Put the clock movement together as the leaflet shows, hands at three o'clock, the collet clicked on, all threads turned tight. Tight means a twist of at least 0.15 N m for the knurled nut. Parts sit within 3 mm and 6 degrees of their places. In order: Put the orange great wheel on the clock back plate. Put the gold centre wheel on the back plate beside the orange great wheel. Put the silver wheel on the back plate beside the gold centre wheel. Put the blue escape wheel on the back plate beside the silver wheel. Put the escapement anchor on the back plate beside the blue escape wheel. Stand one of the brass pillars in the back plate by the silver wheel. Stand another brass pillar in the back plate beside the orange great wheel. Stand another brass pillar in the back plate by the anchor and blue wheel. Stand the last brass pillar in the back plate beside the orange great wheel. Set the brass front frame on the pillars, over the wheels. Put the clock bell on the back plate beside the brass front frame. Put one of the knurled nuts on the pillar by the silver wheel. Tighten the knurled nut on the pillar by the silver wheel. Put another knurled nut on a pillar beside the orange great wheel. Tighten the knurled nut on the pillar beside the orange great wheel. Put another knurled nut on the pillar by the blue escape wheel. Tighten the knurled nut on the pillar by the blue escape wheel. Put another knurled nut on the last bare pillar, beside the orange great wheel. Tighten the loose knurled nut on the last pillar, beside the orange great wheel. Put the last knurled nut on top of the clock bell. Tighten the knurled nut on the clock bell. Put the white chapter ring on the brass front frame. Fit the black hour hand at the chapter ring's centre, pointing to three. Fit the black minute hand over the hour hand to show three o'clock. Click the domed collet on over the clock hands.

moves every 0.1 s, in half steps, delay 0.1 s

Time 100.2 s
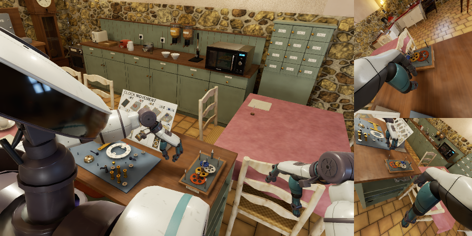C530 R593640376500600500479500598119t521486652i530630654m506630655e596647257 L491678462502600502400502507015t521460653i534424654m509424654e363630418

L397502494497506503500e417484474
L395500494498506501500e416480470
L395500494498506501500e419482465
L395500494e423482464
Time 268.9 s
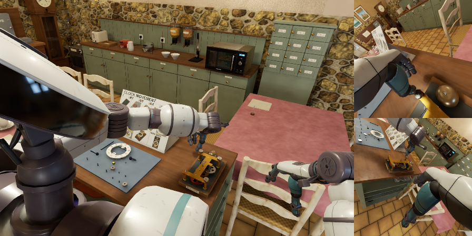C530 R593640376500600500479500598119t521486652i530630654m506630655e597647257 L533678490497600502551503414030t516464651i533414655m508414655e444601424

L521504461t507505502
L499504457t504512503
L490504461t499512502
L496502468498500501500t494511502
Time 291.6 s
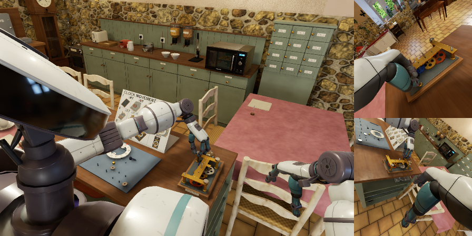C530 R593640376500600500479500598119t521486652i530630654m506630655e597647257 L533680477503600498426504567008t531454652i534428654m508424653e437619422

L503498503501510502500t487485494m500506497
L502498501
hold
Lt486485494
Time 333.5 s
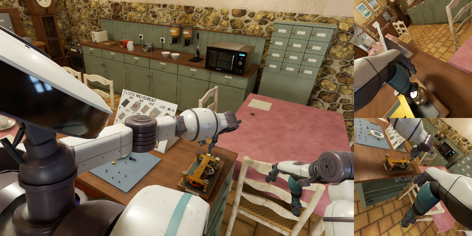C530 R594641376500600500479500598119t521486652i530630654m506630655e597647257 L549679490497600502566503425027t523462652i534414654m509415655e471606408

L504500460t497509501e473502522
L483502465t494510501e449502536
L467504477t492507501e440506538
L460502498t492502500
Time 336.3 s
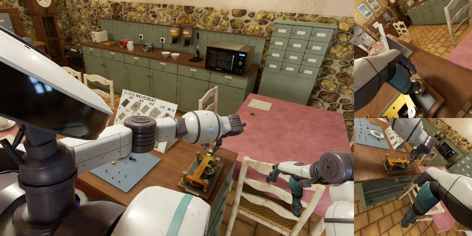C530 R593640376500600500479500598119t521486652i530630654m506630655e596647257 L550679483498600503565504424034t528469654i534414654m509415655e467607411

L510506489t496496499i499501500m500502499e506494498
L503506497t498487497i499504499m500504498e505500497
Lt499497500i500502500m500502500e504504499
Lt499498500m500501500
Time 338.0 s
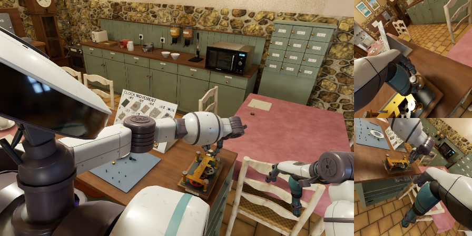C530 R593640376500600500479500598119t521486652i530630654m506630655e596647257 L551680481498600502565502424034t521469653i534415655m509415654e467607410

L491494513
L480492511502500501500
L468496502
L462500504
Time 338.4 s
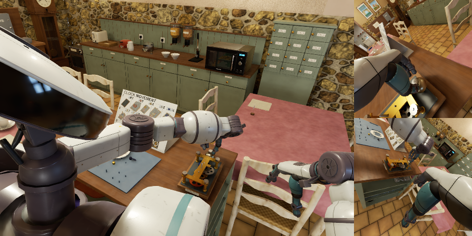C530 R594640376500600500479500598119t521486652i530630654m506630655e596647257 L548679482497600503565504424037t522472654i534415655m509415654e463606413

L462502520
L474502534t500494499
L495502543t502492499
L516502539t505492499
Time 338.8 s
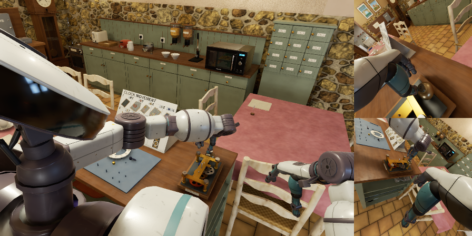C530 R593640376500600500479500598119t521486652i530630654m506630655e596647257 L542679488497600503565504424035t517470653i534415655m509415654e460607415

L537502522t506496500
L543502497t503500500
L538500478t501503501
L525500462t499508501
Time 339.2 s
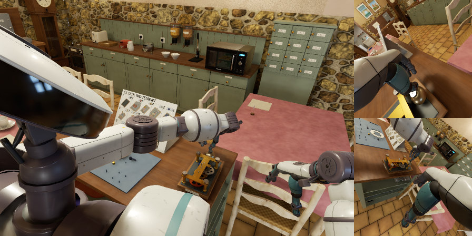C530 R594641376500600500479500598119t521486652i530630654m506630655e597647257 L549679489497600502565504425026t525461652i534415655m509415654e472606407

L514500449t497510502
L504502453t494511502e474502521
L499500473498500501500t495507501e485498514
L502498491t499497500i500503500m500503500
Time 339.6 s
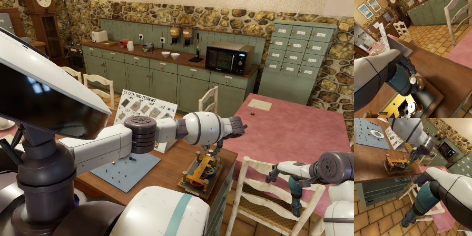C530 R593640376500600500479500598119t521486652i530630654m506630655e596647257 L551679481497600503565504424037t521472654i534415655m509415654e468606410

L501508498t500494499i500501500m500501500
L502510499t501486497i500504499m500504498
Lt500497500i500502500m500502500
Lt501496499i500503499m500503499
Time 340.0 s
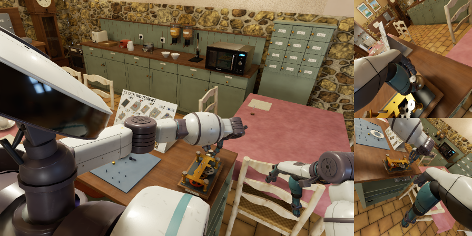C530 R593640376500600500479500598119t521486652i530630654m506630655e597647257 L551680481497600502566504425024t522462652i534418654m509418653e468607410

Lt501490498i499506499m500505499
Lt500502500i500499500m500499500
Lt500496499i500501500m500501500
Lt499506501i501497501m500498501
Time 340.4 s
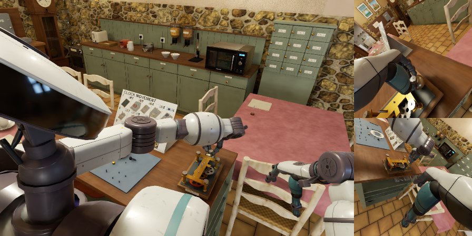C530 R593640376500600500479500598119t521486652i530630654m506630655e597647257 L551680481497600502565504425021t522461652i533420654m509420653e468607410

Lt500504501m500499501
Lt500505502
Lt500499501i500502501m500502501
Lt500495500i500504500m500504500
Lt500493500i500506500m500505500
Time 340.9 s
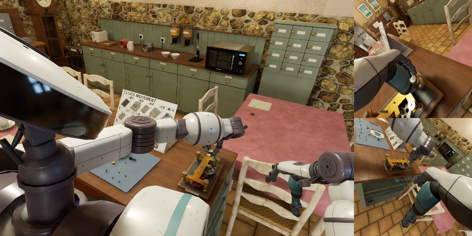C530 R593640376500600500479500598119t521486652i530630654m506630655e597647257 L551680481497600502565504425023t521464654i534420655m509421655e468607410

Lt500494500i500507500m500505500
Lt500500499m500505500
Lt500498499i499502499m500500499
Lt501490497i499504498m500503498
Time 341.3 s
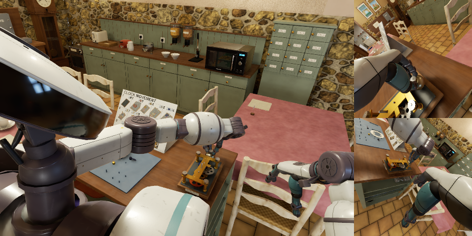C530 R593640376500600500479500598119t521486652i530630654m506630655e597647257 L551680481497600502566504425017t521462653i534425655m509425655e468607410

Lt502480495i498507497m500506497
Lt502482495
hold
L498500501500504500500i499509497m499507497
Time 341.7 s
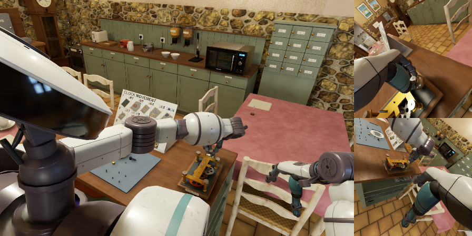C530 R593640376500600500479500598119t521486652i530630654m506630655e597647257 L551680481497600502565504424014t521459653i534425655m509424654e468607410

L499500502499510498500t502482495i499510497m499508497
L499500502499526498500t502480493i498511496m499509496
L499500502500550500500t503479493m500509496
L496500501498568501500i498509497e402492559
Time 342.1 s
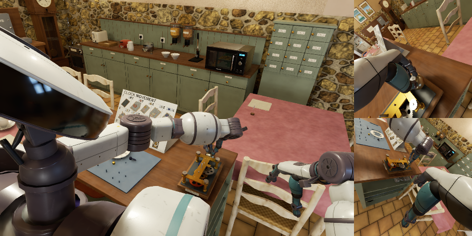C530 R593640376500600500479500598119t521486652i530630654m506630655e596647257 L551680481498600503549504413012t522458653i534427654m508425654e459607416

L496500501498576499500t502479493
L497500503498580499500t500479493
L497498503499582498500e401488540
L499500502499582498500
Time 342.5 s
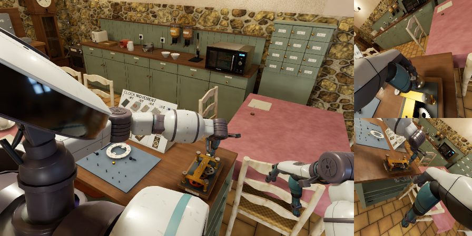C530 R593640376500600500479500598119t521486652i530630654m506630655e596647257 L551680481499600503493503400011t525458653i534426654m509427653e438605426

L499500502498582499500e418490525
L499500502497582497500t497479493m500506498
L499500502499580496500e440494516
L501500502499574496500t494480492i498511496m500505498e458484513
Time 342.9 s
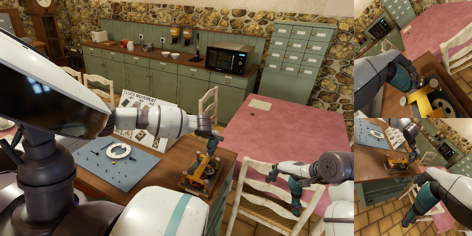C530 R593640376500600500479500598119t521486652i530630654m506630655e596647257 L550680481500600503439502421011t527458653i534424655m509428653e424603430

L502500501499566498500
L502500501498560499500
L502498499498558499500t491480493i498513496m500503499
L502498499498556499500e503518495
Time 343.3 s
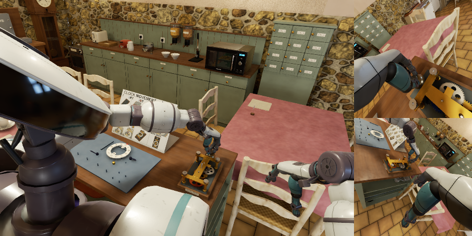C530 R593640376500600500479500598119t521486652i530630654m506630655e597647257 L550680481502600502411502455011t528457653i535422655m508430652e420603431

L504500499499556498500t489480493i497515495m500501500
L505500497499558498500t498482494i497517495
L505498497498560501500
L505500495498556501500t505484495i496519494m501501500
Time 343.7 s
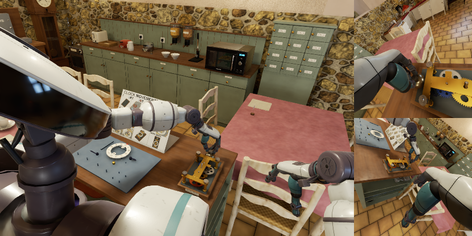C530 R593640376500600500479500598119t521486652i530630654m506630655e597647257 L550680482503600501400503495006t514453651i535423655m508431652e425609429

L505500495498542501500t507484495m501502499
L502502493498522501500t505488497i498512497
L502502493498504501500t500496499i500503499m499500500
L502502491498486501500t498499500i501500500m499498501e483492506
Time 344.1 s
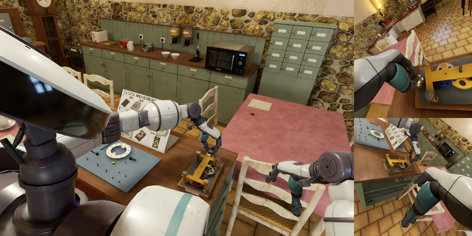C530 R593640376500600500479500598119t521486652i530630654m506630655e597647257 L550680482504600500401504512008t516455652i535423656m509432652e431611427

L500502492498464501500t499499499
L500502494500448500500t500499499i500499500m500497501
L502502493500444500500t501500499i500498499m500497500
L502502493500444500500t501503500i500495500m500495500
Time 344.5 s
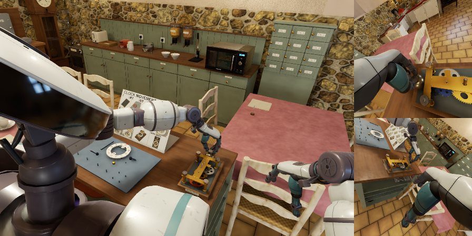C530 R593640376500600500479500598119t521486652i530630654m506630655e596647257 L550680482503600501402503480011t513456651i535422655m508429653e423606430

L502502493500444500500t505508501i499495500m501490501e477492506
L502502493500442500500t508509501i499497499m501489501e484530496
L501502496500438500500t509509501i499500499m501493501e495558487
L502498501502432499500t504503501m501498501e509548485
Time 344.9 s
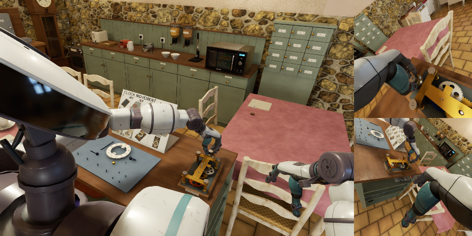C530 R593640376500600500479500598119t521486652i530630654m506630655e597647257 L550681480502600501416502446026t519464652i534418655m509419654e420607430

L502500501502426499500t501500501
L504500499502426501500
L504500499502430501500
L502500499502446501500t500496500i499504500m500504500
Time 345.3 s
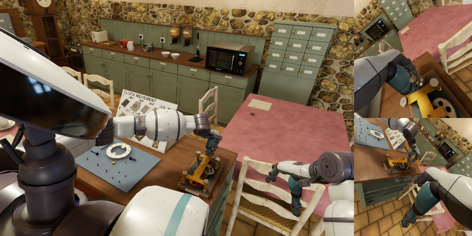C530 R593640376500600500479500598119t521486652i530630654m506630655e597647257 L551680481501600501459502409027t521466653i534418654m509418654e427615427

L502500499502468501500t500494500i499505500m500505500e529496492
L500500500502490501500m500505500
L499498502502506501500t500495500i500505500m500505500
L498500501502526499500t500500499i500505500m500505500
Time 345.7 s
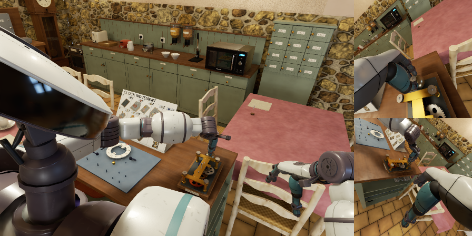C530 R593640376500600500479500598119t521486652i530630654m506630655e597647257 L551680481501600502471502404018t522461654i533423655m509423655e430615426

L498500501500550500500i500499500m500506500
L498502501500566500500t500493498i500502499m499503498
L498500501499574498500t501484496i499506497m499505496e460488512
L500500500498572499500t502477493i498511496m499507495e470480512
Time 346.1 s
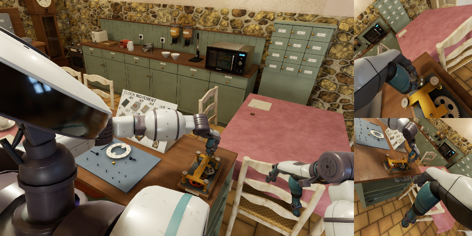C530 R593640376500600500479500598119t521486652i530630654m506630655e596647257 L550680481501600503432503427014t523459653i534423655m509427654e421613428

L501498502498564499500t501478493i498512496m500508496e484480508
L502498501498560499500t499479493m500507497
L504498499499560498500t497480493i498514496m500505498
L503498497499560498500
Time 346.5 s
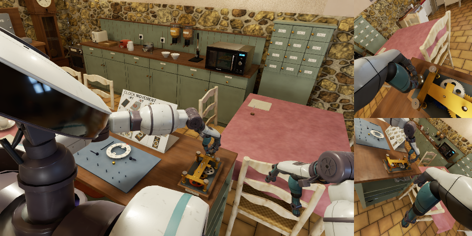C530 R593640376500600500479500598119t521486652i530630654m506630655e597647257 L550680482502600502407503464011t523458653i534422655m508431652e420612429

L503498495498560499500m500502499
L503498495498560499500
L505498497498554501500
L505498495498538501500
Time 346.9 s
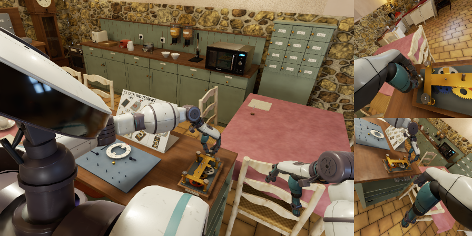C530 R593640376500600500479500598119t521486652i530630654m506630655e597647257 L550680482503600500400503506011t525457653i534422655m508431652e429615426

L503498495498522501500t495480493m501502500
L502500493
L502500493500504500500
hold
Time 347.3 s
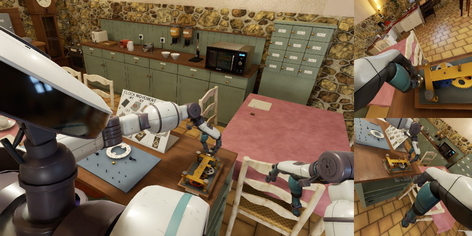C530 R593640376500600500479500598119t521486652i530630654m506630655e597647257 L550680482504600500401504515011t525458653i534422655m508431652e432615425

hold
Lt502489497i499509497m500500499
Lt505500500i500501500m500499500
Lt505502501i500499500
Lt504502501m500499501
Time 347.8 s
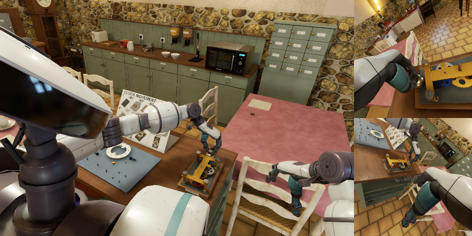C530 R593640376500600500479500598119t521486652i530630654m506630655e597647257 L550680482504600500401504515011t519457652i534421655m509431652e433615425

Lt503501500i500499500m500498501
Lt502501500i500499500m500497501
Lt502504500i500496500m500494501
Lt501506500m501488501
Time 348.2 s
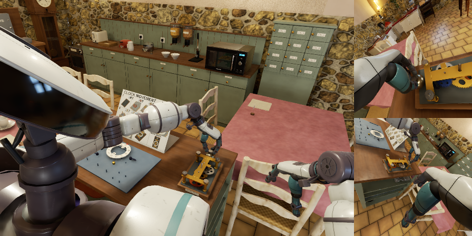C530 R593640376500600500479500598119t521486652i530630654m506630655e597647257 L550680482504600500401504516015t522460653i534420655m508430653e433615425

Lt500506500i500498500m501486502
Lt499503500i500501499m501488501
L498496501t499500500m500497501
L499484502m500502500
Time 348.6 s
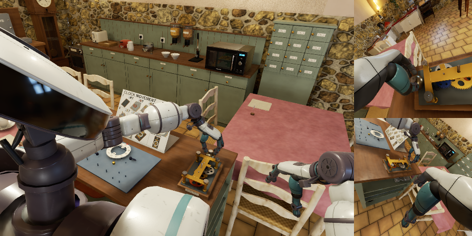C530 R593640376500600500479500598119t521486652i530630654m506630655e597647257 L551680481504600500401504516029t522466653i534419654m509415654e432615425

L496474501t499503500i500497500m500501500e494480508
L490472501m500499500e484480510
L472476503
L442490507
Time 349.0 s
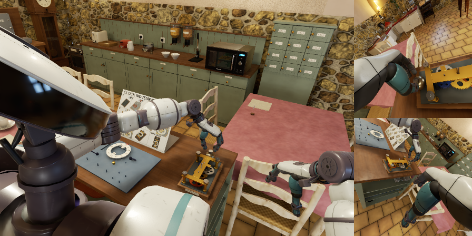C530 R593640376500600500479500598119t521486652i530630654m506630655e596647257 L548675481504600500401504516032t521469653i534416654m509416654e428612427

L414496512
L398500514
L394500513498502499500e401504509
L395500511e404502506
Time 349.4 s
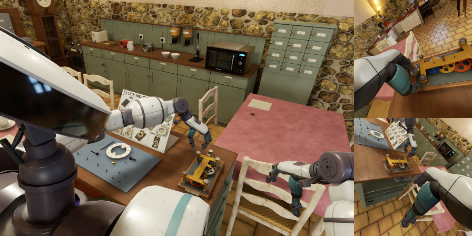C530 R593640376500600500479500598119t521486652i530630654m506630655e596647257 L528674484504600500401504516033t521469653i534416654m509416654e408614430

L396500513e407504501
L395504511498502501500e410506496
L396500513e414502493
L396498514e417500491
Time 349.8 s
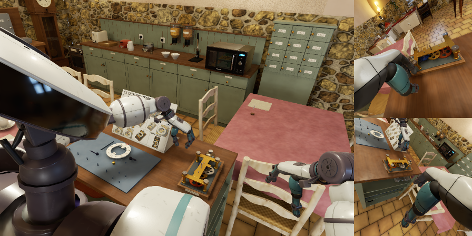C530 R593640376500600500479500598119t521486652i530630654m506630655e596647257 L506674487504600500402504517033t521469653i534416654m509416654e388615430

L394500513e420502488
L394500513498502499500e422502485
L396498513e425498482
L396502513e429498481
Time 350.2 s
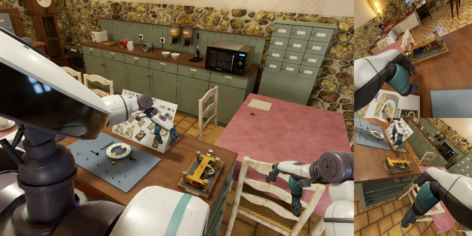C530 R593640376500600500479500598119t521486652i530630654m506630655e596647257 L483674489505600499402505518033t521469653i534416654m509416654e370615426

L396500514e433496480
L396504513498502501500e435498480
L396508513e439498479
L398522512e444504475
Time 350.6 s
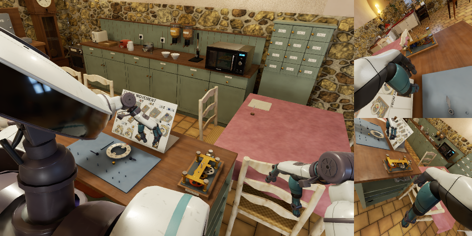C530 R593641376500600500479500598119t521486652i530630654m506630655e596647257 L461675492506600499402506518033t521469653i534416654m509416654e356615422

L402536511e452508475
L405552510498502501500e460516475
L412558512e467518477
L426560509e478518481
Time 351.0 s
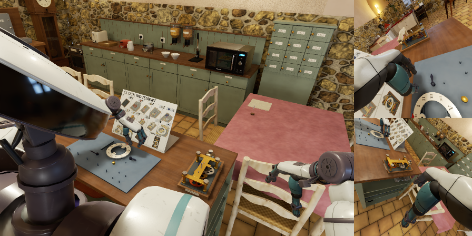C530 R593640376500600500479500598119t521486652i530630654m506630655e597647257 L441684495506600499402506519033t521469653i534416654m509416654e347618416

L446554506500500500500e486516485
L472536503
L492524500
hold
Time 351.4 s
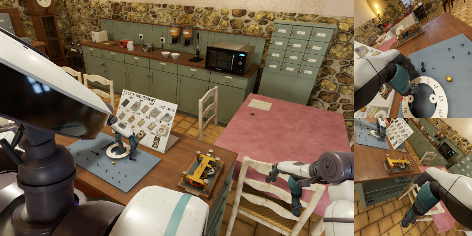C530 R593640376500600500479500598119t521486652i530630654m506630655e597647257 L433693495507600499402507519033t521469653i534416654m509416654e345621414

hold
hold
hold
hold
L499504498
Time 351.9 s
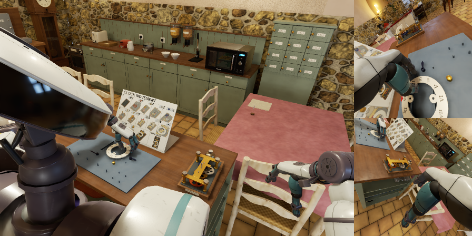C530 R593640376500600500479500598119t521486652i530630654m506630655e597647257 L433693496506600499402506519033t521469653i534416654m509416654e345620414

L499508498
L500516500
L500520500
L500518500
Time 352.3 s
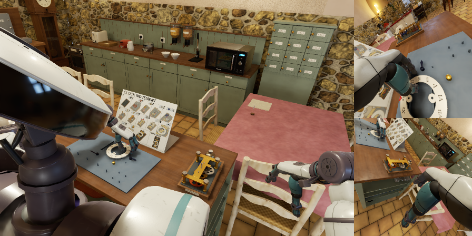C530 R593640376500600500479500598119t521486652i530630654m506630655e597647257 L433695495506600499402506519033t521469653i534416654m509416654e345621414

L500512500
hold
hold
Lt500498500i500501500m500502500
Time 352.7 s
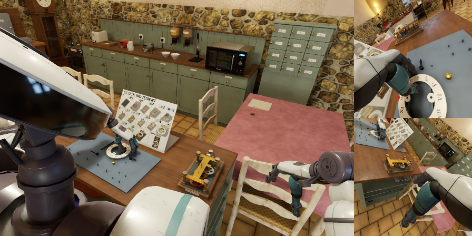C530 R593640376500600500479500598119t521486652i530630654m506630655e596647257 L433697495506600499402506519033t521469653i534416654m509416654e346622414

Lt500495500i500505500m500505500
Lm500505500
Lt500495500i500505500m500505500
Lt500495500i500505500m500505500
Lt500495500i500505500m500505500
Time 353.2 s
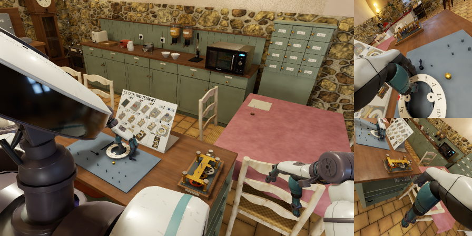C530 R593640376500600500479500598119t521486652i530630654m506630655e597647257 L433697495506600499402506519025t521466653i534421655m509421655e346622414

Lt500494500i500505500m500505500
Lt500494500i500505500m500500499
Lt500494500i500505500m500499500
Lt501492498i499503499m500504499
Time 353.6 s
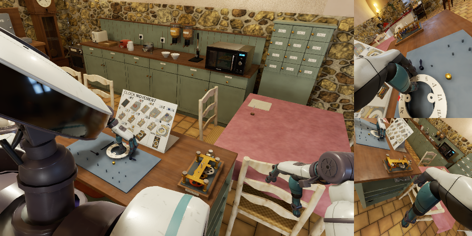C530 R593640376500600500479500598119t521486652i530630654m506630655e597647257 L433697495506600499402506519017t521463654i534426655m509424654e346622414

Lt501491497i499503498m500505499
L500502500t501489497i499506498m500508498
L500492500t501489497i499507498
L509470496t501489497m499507498
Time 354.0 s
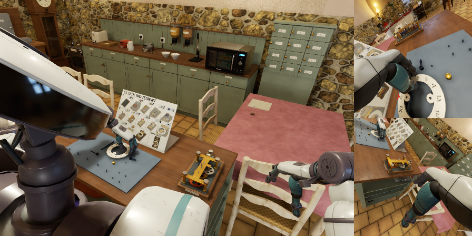C530 R593640376500600500479500598119t521486652i530630654m506630655e597647257 L433697495506600499402506519014t521461653i534426655m510426655e346622414

L522448490t501487497i498507498
L547436482t502485496e498472509
L570434474
L581436469500498500500t501493498i500503499m500504499
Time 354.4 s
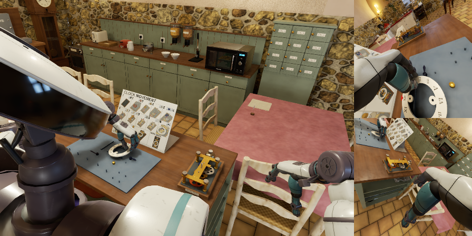C530 R593640376500600500479500598119t521486652i530630654m506630655e597647257 L438687493506600499402506519002t522453652i533431653m509431653e345619415

L583438468t500496499i500503499m500503499
L581438469498498501500t499507503i501498502m500499502e522478519
L583438468t499504503i501500502m500501502e526474522
L584446466501498502500i501501501
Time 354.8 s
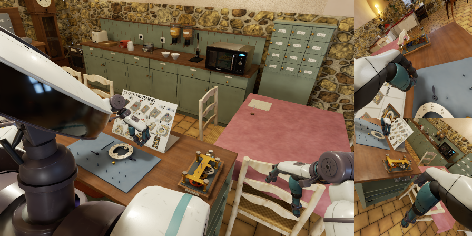C530 R593640376500600500479500598119t521486652i530630654m506630655e597647257 L456674487505600499402506518000t522449651i533433653m509434653e348614418

L575460470t500498501i500504500m500503500
L542478485t500498499i500502499m500501499
Lt501486495i498507497m500506497
Lt502476490i497512495m499511494
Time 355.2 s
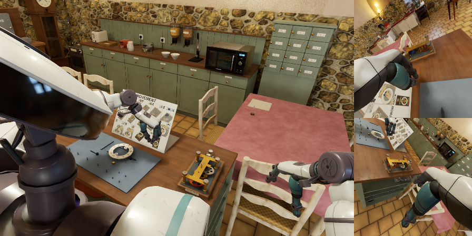C530 R594640376500600500479500598119t521486652i530630654m506630655e597647257 L470665481504600499402504517000t522450653i534435654m509435654e354611422

Lt503471487i497514494m499514493
Lt502480492i498510496m499509496
Lt502488495i499506498m498505498
L500498500t501492497i499504499m497503499
